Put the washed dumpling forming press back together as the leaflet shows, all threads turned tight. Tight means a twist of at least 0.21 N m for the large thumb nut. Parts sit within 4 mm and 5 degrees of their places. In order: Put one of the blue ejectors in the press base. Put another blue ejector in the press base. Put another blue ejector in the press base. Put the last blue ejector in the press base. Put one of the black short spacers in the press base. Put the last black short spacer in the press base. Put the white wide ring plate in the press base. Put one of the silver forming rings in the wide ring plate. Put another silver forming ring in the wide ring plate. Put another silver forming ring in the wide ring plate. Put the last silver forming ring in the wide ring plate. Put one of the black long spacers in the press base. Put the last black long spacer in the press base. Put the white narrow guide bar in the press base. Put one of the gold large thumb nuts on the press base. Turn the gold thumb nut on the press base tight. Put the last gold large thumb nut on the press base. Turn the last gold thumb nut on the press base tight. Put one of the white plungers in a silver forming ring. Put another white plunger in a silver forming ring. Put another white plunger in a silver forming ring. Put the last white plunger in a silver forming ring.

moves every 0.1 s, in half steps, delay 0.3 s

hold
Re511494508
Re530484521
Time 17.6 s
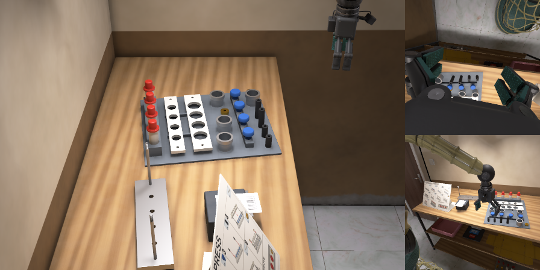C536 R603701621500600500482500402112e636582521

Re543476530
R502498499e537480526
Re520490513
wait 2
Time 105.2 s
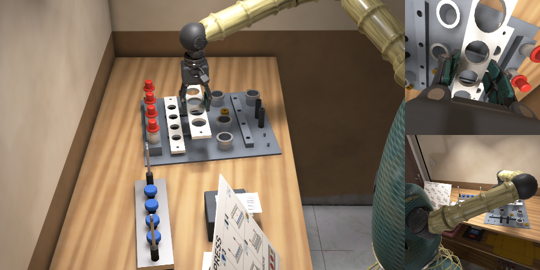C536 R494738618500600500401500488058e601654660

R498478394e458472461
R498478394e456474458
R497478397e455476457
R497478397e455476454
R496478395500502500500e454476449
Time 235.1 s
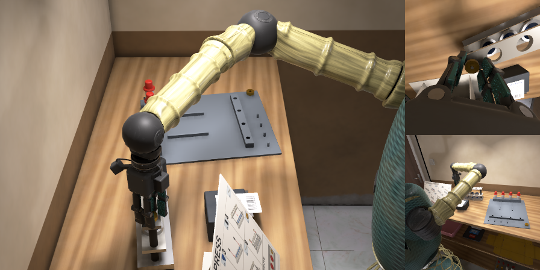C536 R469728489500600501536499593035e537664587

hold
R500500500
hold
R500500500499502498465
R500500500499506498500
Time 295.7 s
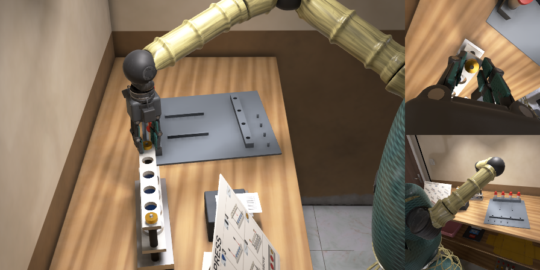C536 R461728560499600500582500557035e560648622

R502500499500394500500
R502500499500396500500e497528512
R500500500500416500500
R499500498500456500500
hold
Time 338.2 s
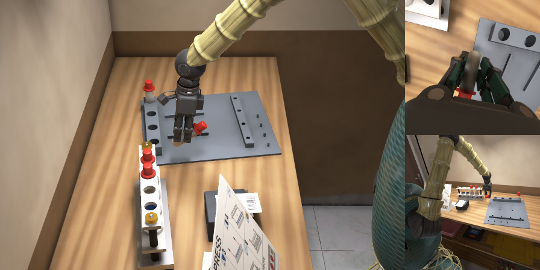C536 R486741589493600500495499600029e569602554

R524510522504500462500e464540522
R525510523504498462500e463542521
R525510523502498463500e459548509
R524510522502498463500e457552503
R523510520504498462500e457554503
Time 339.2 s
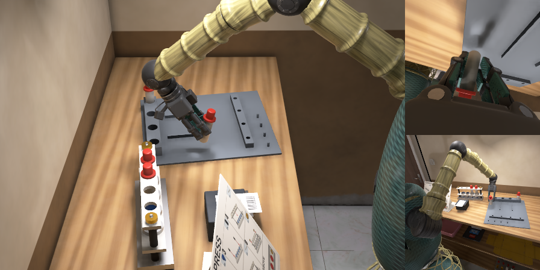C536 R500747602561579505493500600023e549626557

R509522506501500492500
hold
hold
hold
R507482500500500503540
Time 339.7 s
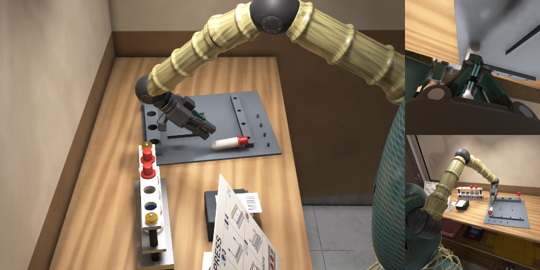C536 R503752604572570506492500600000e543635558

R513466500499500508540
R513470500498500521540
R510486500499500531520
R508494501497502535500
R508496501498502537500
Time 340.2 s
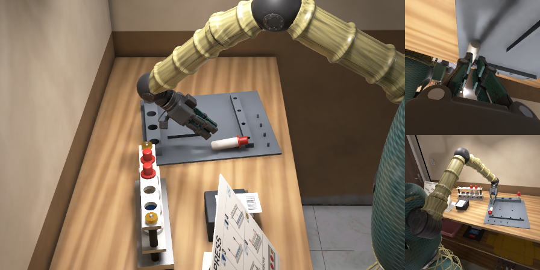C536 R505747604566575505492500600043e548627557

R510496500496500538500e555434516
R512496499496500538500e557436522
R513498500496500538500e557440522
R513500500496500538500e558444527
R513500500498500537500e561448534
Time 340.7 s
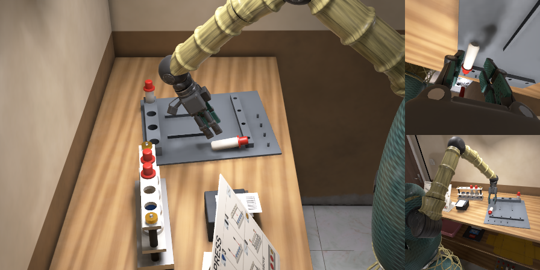C536 R507747604537593503493500600044e561610559

R513498500499502538500
R514498499496500538500
R513498500496500538500
R514500502496500538500
R514500502496500538500
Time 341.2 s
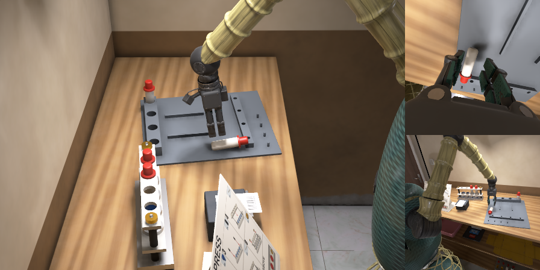C536 R511747604502600501493499600044e578597569

R516498501496500538500
R514498499498500537500
R513500500498500537500
R512500499497500535500
R510500500496500531500
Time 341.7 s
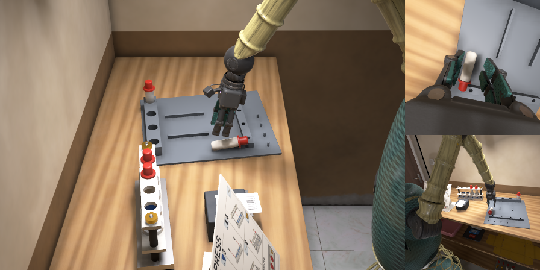C536 R514747604470595498493500600044e596591591

R508500501497500525500
R504502499498500517500
R503504498499500508500
R502506499
R502506499
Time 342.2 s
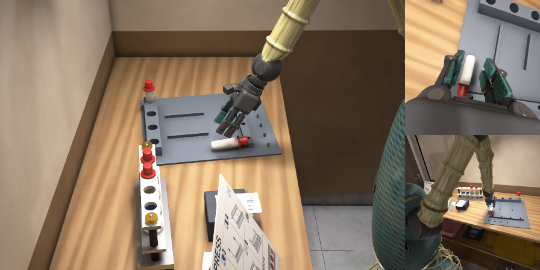C536 R517747604445583496493500600044e610596617

hold
hold
hold
R499518498501500502497
R498538497e470526517
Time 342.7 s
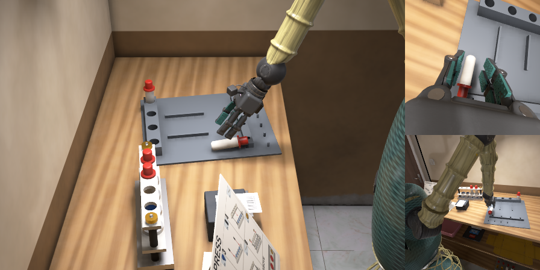C536 R517748604443582496493500600044e610598620

R498550497e464534522
R498548497e468536524
R500536497e477530522
R502524499e486520515
R501514502e492510509
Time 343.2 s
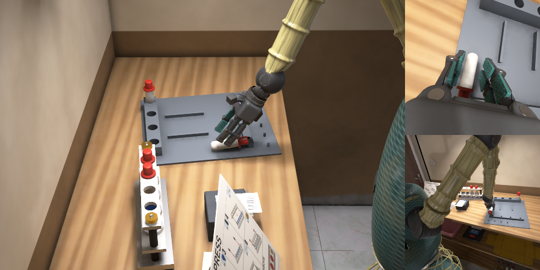C536 R517759604442582496493500600041e603605624

R500506500e495504504
Re500502503
hold
hold
R502500499500500500460
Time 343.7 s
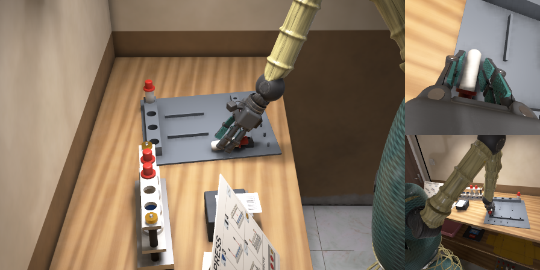C536 R517762604442582497493499600041e601608626

hold
hold
hold
hold
hold
R497474500
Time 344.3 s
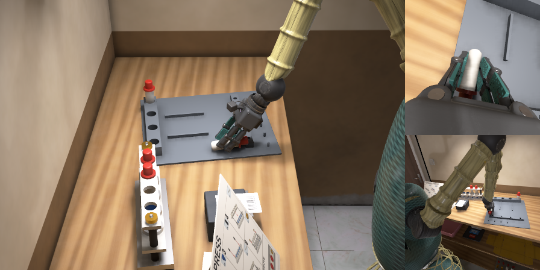C536 R517762604442582497493500600029e601608626

R497450500500500497500
R496454498500498487500
R493472498501500474500
R489488498503500465500
R489494498505500464500
R492494499505500464500
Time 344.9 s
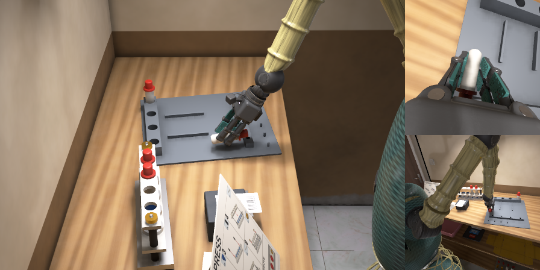C536 R516753604450587496493501600029e602598614

R493494500504500462500e435496384
R490498500502500463500
R490498500502500463500
R489496498504500462500
R489496498505500464500
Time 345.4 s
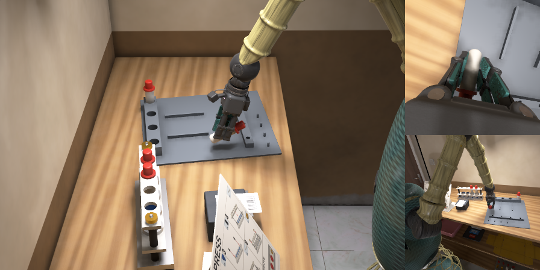C536 R514751604479598498493500600029e585594582

R489498498505500464500
R491498502502500463500
R492496499502500463500
R492496499502498463500
R492498499503498465500
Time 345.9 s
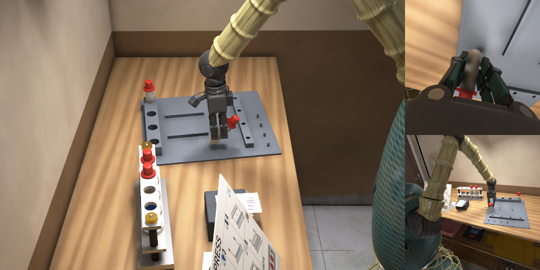C536 R511750604516599501493500600029e569603563

R492500499503500465500
R493500500504500462500
R493498500504500462500
R494500499503500465500e456560498
R494502499502500466500
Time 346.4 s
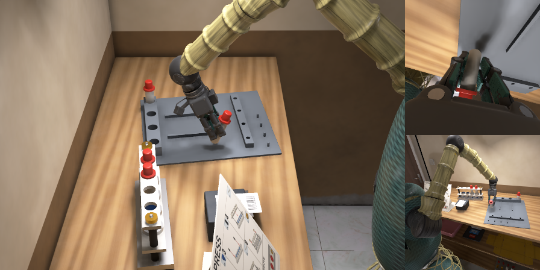C536 R509749604545589503493500600029e555617555

R494510499501500472500
R492516499501500482500
R493518500501500492500
R496514501
R500512500
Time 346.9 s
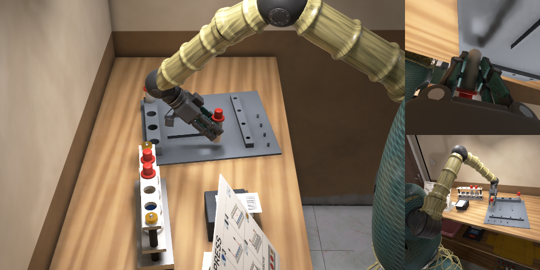C536 R507751604569572505493500600029e545631555

R500506500
R500502500
hold
hold
R502508499
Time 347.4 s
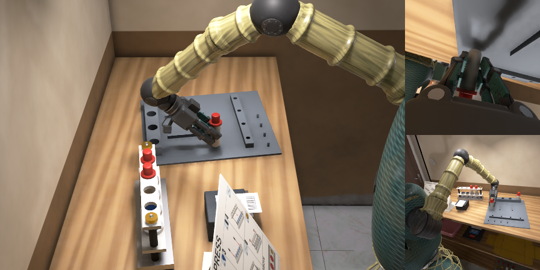C536 R506754604571570505493500600029e544634556

R504518499
R504522499
R503520500500500503500
R502512499
hold
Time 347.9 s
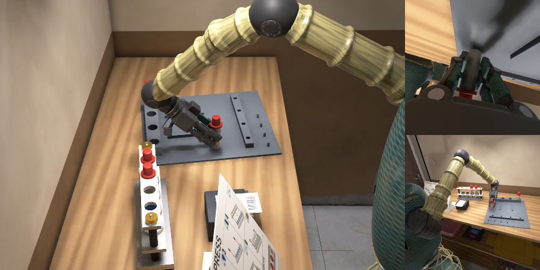C536 R507758604571571505493500600029e543636556

hold
R502506499498500501527
hold
R501504502
hold
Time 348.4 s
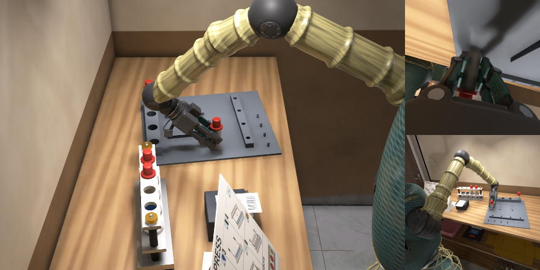C536 R507758604570571505493500600032e543636556

R500484500
R502460499
R502434499e522460493
R499412498e531448491
R500400500e534446489
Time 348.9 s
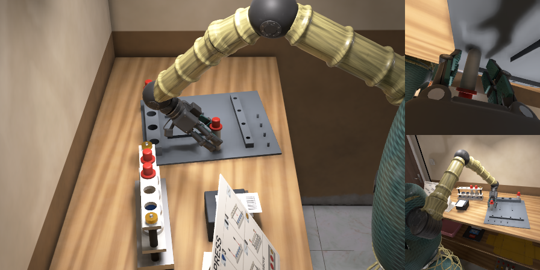C536 R507753604570571505493500600056e544634555

R500396500e536448488
R500408500500498503484e537450489
R503430500498494507500e541446501
R506456501494488515500e549440525
R504478502491484522500e554440535
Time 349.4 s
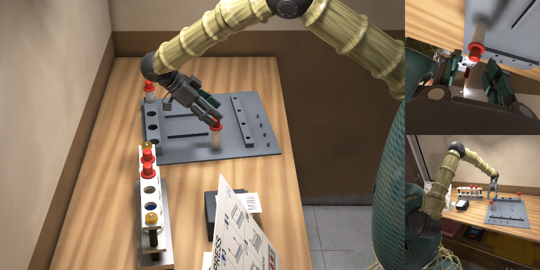C536 R507727604568573506491500600041e554619552

R503492500491482527500e553446527
R502496499489482528500
R504498499489482528500
R506498501490482530500
R504500502490482530500
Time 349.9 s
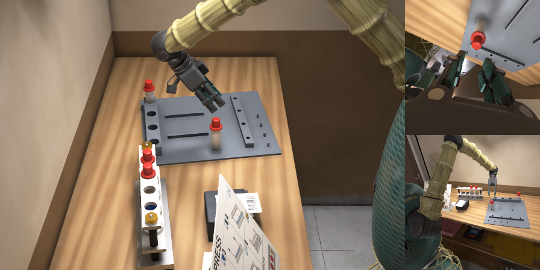C536 R508723604551585508477505597040e567604559

R503500500489482528500
R503502500489482528500e550464523
R504504499490482530500
R503504498490482530500
R503502500491480527500
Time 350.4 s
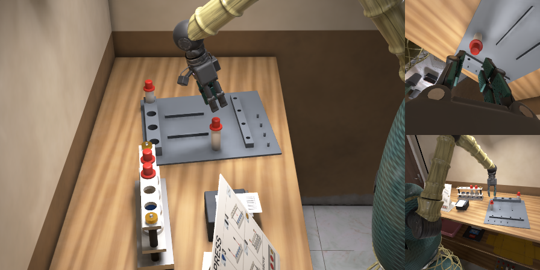C536 R509724605525597506459505591040e581593565

R504508502492484523500
R504518499493490518500
R503520498496494511500
R500518500
R503514500
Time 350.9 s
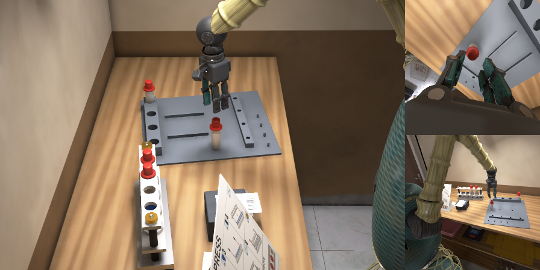C536 R510727604501600500444500583040e593587576

R502510499
hold
hold
R500500500
hold
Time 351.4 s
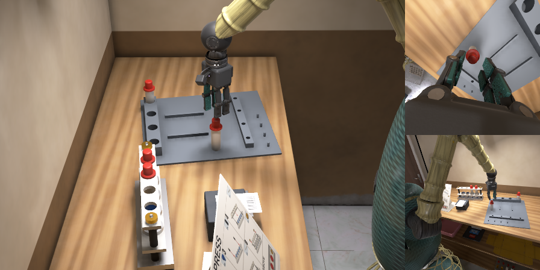C536 R510730604499600500444500583040e592588578

hold
R498524497499500498497e484512509
R495548496e468524511
R494554499e467524510
R499542498e475518507
R503524498e485510504
R502512499e492506503
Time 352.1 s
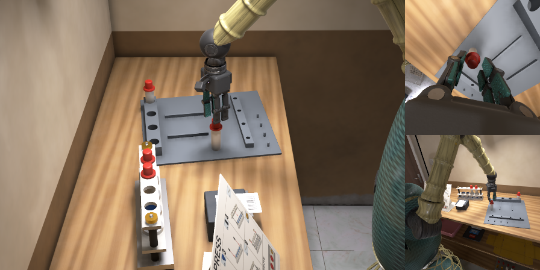C536 R509739604501600499444501583037e587592580

Re498502501
hold
R500498500502500499463
hold
R499500498500500500500
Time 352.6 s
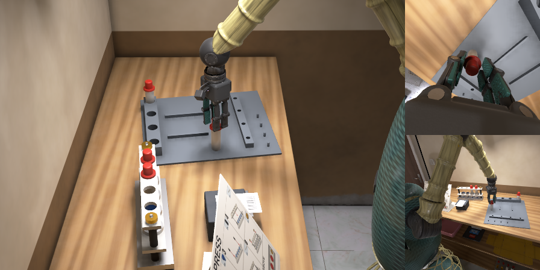C536 R509742604500600500444501583037e585594581

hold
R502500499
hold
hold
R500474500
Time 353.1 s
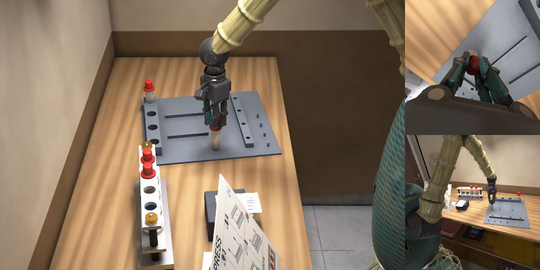C536 R509741604500600500444500583023e585594580

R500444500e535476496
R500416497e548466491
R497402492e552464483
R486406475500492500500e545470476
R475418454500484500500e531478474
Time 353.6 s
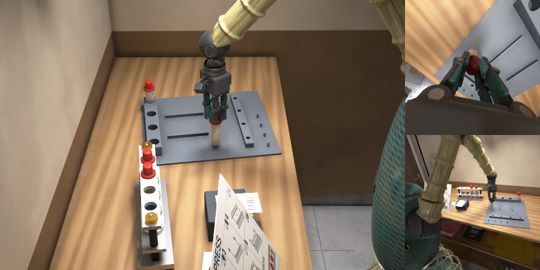C536 R510731604500600500444500583023e591589579

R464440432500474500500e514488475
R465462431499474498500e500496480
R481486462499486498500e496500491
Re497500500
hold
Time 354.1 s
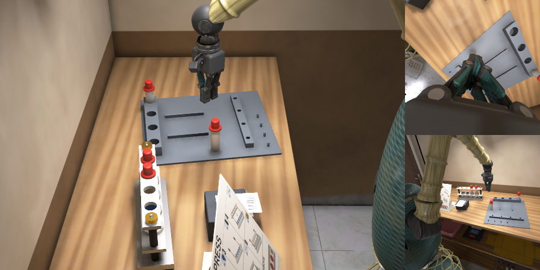C536 R503711591500600500431500573000e598584572

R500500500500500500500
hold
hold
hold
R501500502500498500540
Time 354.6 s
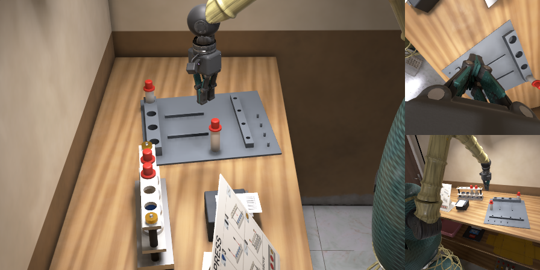C536 R502711590501600500430500572000e598584571

R507502510500492500500
R513508520500484500500
R521518534500474500500
R527528542500466500500
R526536538498464501500
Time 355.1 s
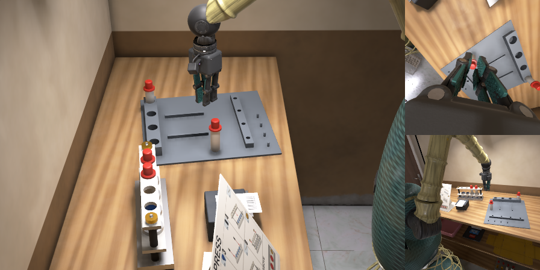C536 R504712593500600500424500565040e599584574

R521540532498468501500e506514558
R517550522500480500500e491516542
R508554514e478518521
R504542505e479514508
R503526500
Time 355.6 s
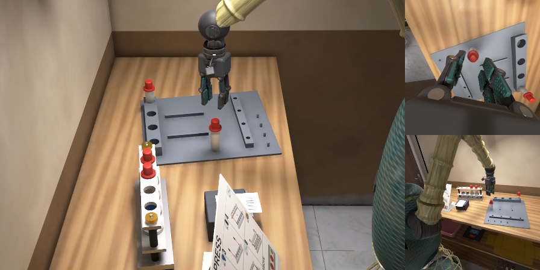C536 R510724602500600499410500543040e600587589

R503512500
R500506500
hold
hold
R502500499
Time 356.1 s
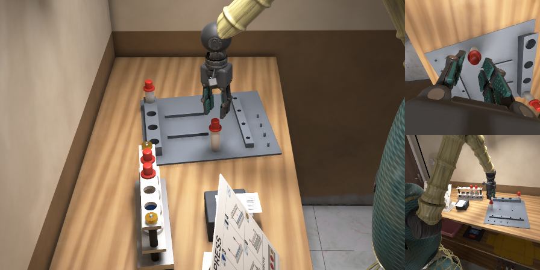C536 R510729602500600500410500543040e596589590

hold
hold
hold
R496524501500500500497
R494548502
R494554502
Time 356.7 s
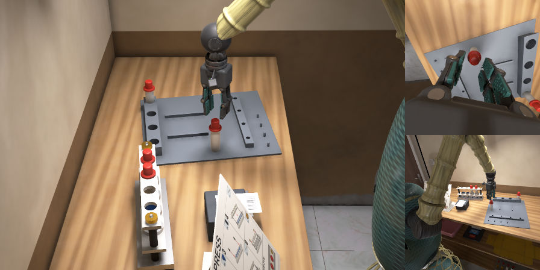C536 R510730602500600500410500543040e596589590

R497542500
R502524499e485512504
R502512499e495506504
R500504500501500502500e498502501
hold
